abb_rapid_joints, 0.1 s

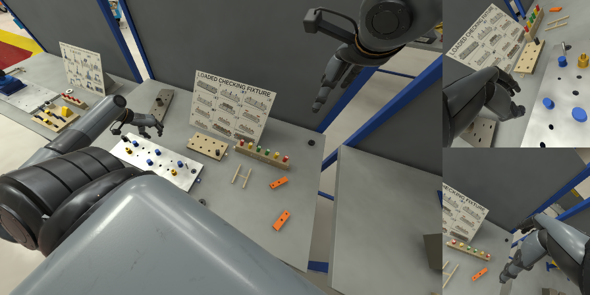R joints 92 50 -57 104 -110 95 -110, 505 13 487, 0 0 -100, 100 0 0, 96, tips 17 -13 122, 29 106 124, 6 107 125, -18 107 121. L joints -34 52 28 98 91 -64 -60, 323 574 120, 0 1 -100, -86 52 1, 32, tips 16 -23 123, 26 -71 125, 6 -71 124, -13 -40 66. Torso joints 835. Base. Camera 109 40 727, 46 31 -83, 56 -83 0
T_ROB_R: MoveAbsJ [92.5,49.6,-57.0,103.8,-110.0,95.3,-109.7], vmax, fine, tool0;
T_ROB_R: g_MoveTo 96.0;
T_ROB_R: Set_thumb [16.8,-12.7,121.9];
T_ROB_R: Set_index [29.1,105.9,123.5];
T_ROB_R: Set_middle [5.6,107.0,124.6];
T_ROB_R: Set_ring [-18.0,106.8,121.1];
T_ROB_L: MoveAbsJ [-34.0,52.4,27.7,98.0,91.1,-63.6,-59.5], vmax, fine, tool0;
T_ROB_L: g_MoveTo 31.8;
T_ROB_L: Set_thumb [16.4,-22.7,123.3];
T_ROB_L: Set_index [25.7,-70.8,124.8];
T_ROB_L: Set_middle [5.6,-71.2,124.2];
T_ROB_L: Set_ring [-13.1,-40.2,66.3];
Set_torso [835.3];
Set_base [0.0,0.0,0.0];

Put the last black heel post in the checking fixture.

T_ROB_R: MoveAbsJ [92.5,49.6,-57.0,103.7,-110.1,95.2,-109.7], vmax, fine, tool0;
T_ROB_L: MoveAbsJ [-29.4,54.1,21.5,101.6,92.0,-67.5,-64.8], vmax, fine, tool0;
T_ROB_L: Set_thumb [16.5,-22.1,123.3];
T_ROB_L: Set_index [26.1,-70.6,124.7];
T_ROB_L: Set_ring [-13.2,-40.5,66.1];
